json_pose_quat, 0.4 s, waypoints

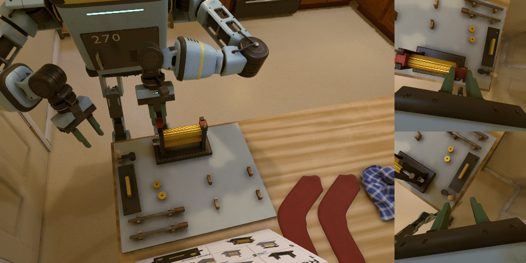R 438 -130 180, 31 31 -90, 71 -70 0, 44. L 420 76 191, 37 0 -93, 0 -100 0, 23. Base. Camera 971 38 872, -57 17 -80, 24 97 4
{"right": {"position": [0.438, -0.130, 0.180], "rotation": [0.086, -0.900, -0.376, -0.205], "gripper": 0.044}, "left": {"position": [0.420, 0.076, 0.191], "rotation": [0.002, 0.982, 0.001, 0.189], "gripper": 0.023}, "base": [0.000, 0.000, 0.000]}

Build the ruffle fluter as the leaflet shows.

{"left": {"position": [0.419, 0.077, 0.169], "rotation": [0.001, 0.981, 0.001, 0.195], "gripper": 0.000}}
